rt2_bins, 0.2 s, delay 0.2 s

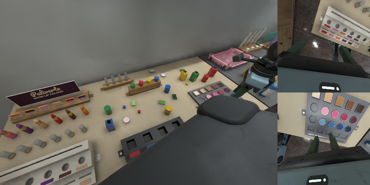R 218 -556 901, 1 0 -100, 31 -95 1, 33. L 335 370 978, 0 0 -100, 0 -100 0, 110. Base. Head -32 50. Camera 195 -41 1257, 55 -34 -77, -53 -85 0

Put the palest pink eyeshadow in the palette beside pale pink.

0 149 160 127 127 129 138 178 128 128 128 128 128 128 0 128 128 128 128 128
